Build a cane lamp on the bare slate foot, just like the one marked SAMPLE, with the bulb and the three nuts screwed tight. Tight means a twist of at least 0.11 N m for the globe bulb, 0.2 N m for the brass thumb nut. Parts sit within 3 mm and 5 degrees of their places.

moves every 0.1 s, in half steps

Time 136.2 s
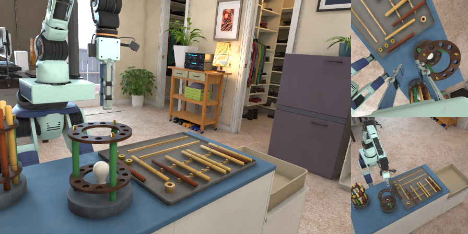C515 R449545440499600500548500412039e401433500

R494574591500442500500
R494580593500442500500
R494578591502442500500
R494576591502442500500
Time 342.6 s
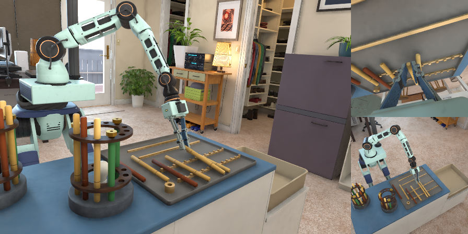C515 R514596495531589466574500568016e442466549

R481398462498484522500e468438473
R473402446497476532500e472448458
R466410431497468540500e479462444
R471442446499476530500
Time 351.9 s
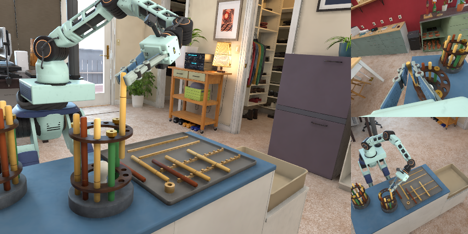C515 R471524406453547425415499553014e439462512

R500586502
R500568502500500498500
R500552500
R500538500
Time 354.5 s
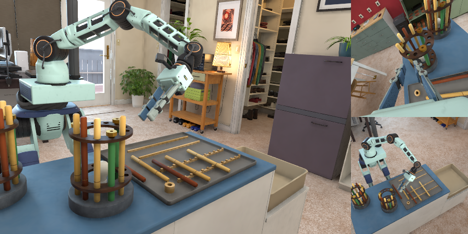C515 R484550431455564437434524571028e446471517

R539540575504534451500
R539540575504534451500
R539538575504534451500
R540538573506534453500
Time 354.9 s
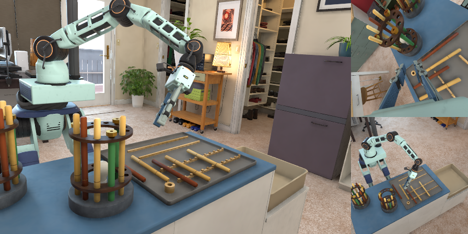C515 R491558445465578448462539584028e444467521

R540536573506534451500
R539538575504532451500
R539538575504534451500e488474543
R540536575504534451500
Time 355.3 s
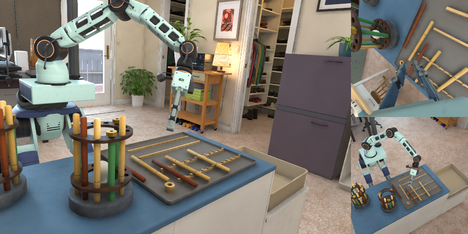C515 R500566462484589457500543590028e442462528

R540536573504534451500
R540536573504534453500
R540536575504534453500
R540536575504532451500
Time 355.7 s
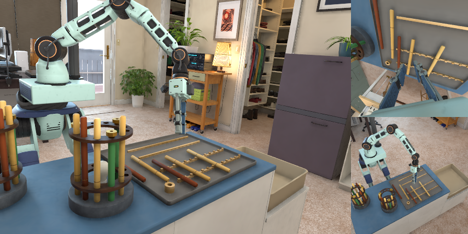C515 R510575480509592461543532585028e440459539

R539536575504532451500
R538538573504534453500
R538544567504532455500
R533550559503526462500
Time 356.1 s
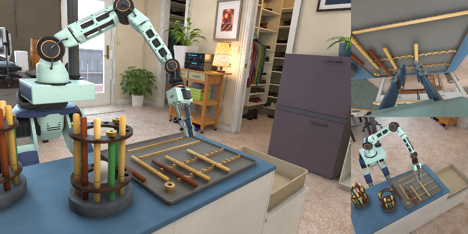C515 R518584496531586459570509571028e440464556

R519550538502516476500
R507544515501506490500
R502524500
R500508500
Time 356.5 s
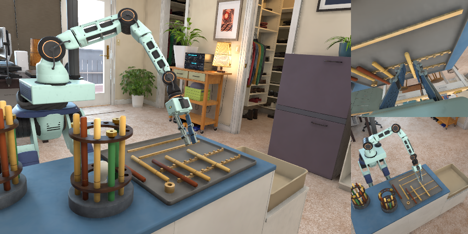C515 R521593501537582457576501565028e441473564

hold
hold
hold
R500512500500502500500
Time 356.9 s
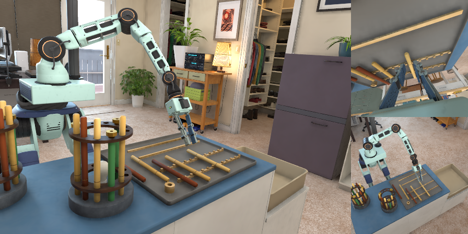C515 R521593501537582457576500565028e441473564

R498526500
R498534500
R500536498500502500500
R500534500
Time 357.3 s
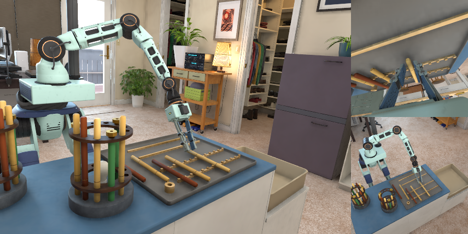C515 R520599501536582456577501564028e443478564

R500528500
R500516500
hold
hold
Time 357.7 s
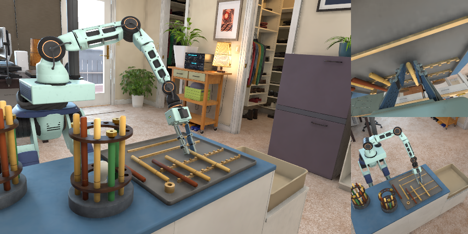C515 R520603501536582456577500564028e445481565

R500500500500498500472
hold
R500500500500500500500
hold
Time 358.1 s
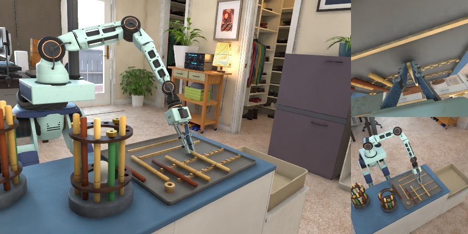C515 R520603501536582456576500565015e445481564

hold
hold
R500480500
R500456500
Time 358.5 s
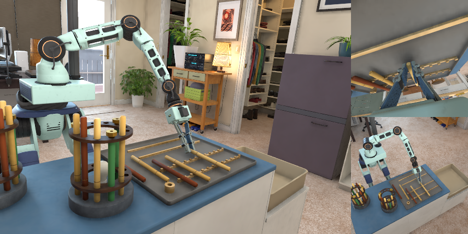C515 R520602501536582456576500565014e444480564

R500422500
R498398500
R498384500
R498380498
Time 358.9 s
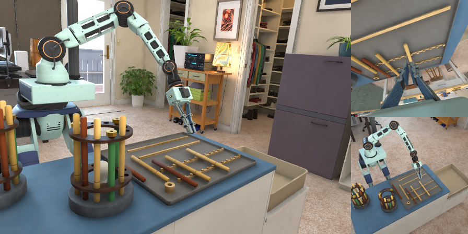C515 R520578501537582457576500565001e437465564

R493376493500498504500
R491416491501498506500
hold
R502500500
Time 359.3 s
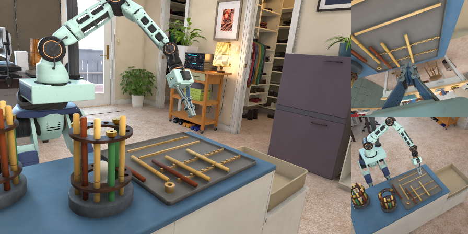C515 R519563500535583458575501566000e430454561

hold
hold
R500508502500500500528
R500520504500500498500
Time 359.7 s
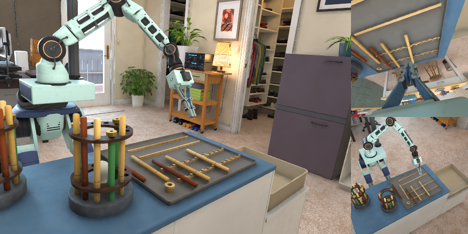C515 R519564500535583457575502566000e430454561

R501554508
R503588510500502496500
R503606508
R501602506
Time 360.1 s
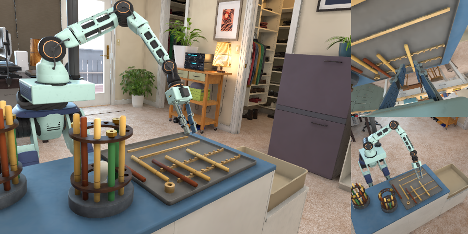C515 R520584502536583457576501565028e437465564

R500574502
R500550500
R500522500
R500506500
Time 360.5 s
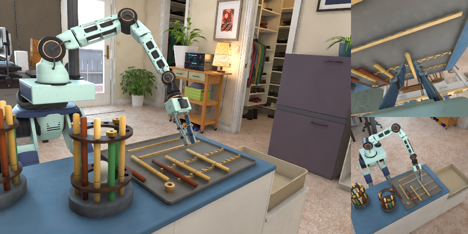C515 R520593502536582457576500565028e441473565

hold
hold
hold
R500510500
R498524502
